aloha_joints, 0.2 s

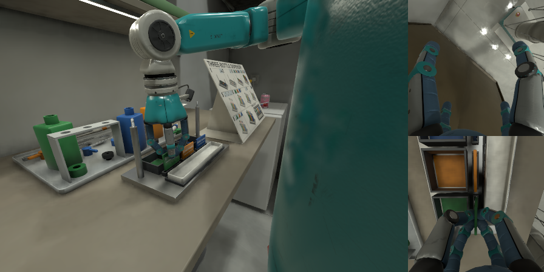R joints 65 79 -70 129 -96 84 108, 351 -325 61, 0 -9 -100, -72 69 -6, 4, tips 0 -9 123, 8 0 123, 0 8 123, -9 0 122. L joints 85 96 -58 114 -66 103 -48, 358 397 277, 0 0 -100, 0 -100 0, 126, tips 0 73 123, 73 0 123, 0 -73 123, -73 0 123. Torso joints 476. Base. Head -60 20. Camera 123 -80 219, 47 -81 -35, -86 -51 0
[1.479, 1.671, -1.016, 1.987, -1.155, 1.797, -0.842, 1.00, 0.000, 0.073, 0.123, 0.073, 0.000, 0.123, 0.000, -0.073, 0.123, -0.073, 0.000, 0.123, 1.127, 1.379, -1.214, 2.249, -1.677, 1.468, 1.890, 0.03, 0.000, -0.009, 0.123, 0.008, 0.000, 0.123, 0.000, 0.008, 0.123, -0.009, 0.000, 0.122, 0.476, 0.000, 0.000, 0.000, -1.039, 0.357]

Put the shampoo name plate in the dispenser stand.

[1.479, 1.671, -1.016, 1.987, -1.155, 1.797, -0.842, 1.00, 0.000, 0.073, 0.123, 0.073, 0.000, 0.123, 0.000, -0.073, 0.123, -0.073, 0.000, 0.123, 1.123, 1.375, -1.216, 2.246, -1.684, 1.466, 1.890, 0.00, 0.000, 0.003, 0.116, -0.010, -0.002, 0.111, 0.002, -0.007, 0.114, 0.004, -0.002, 0.114, 0.476, 0.000, 0.000, 0.000, -1.039, 0.357]
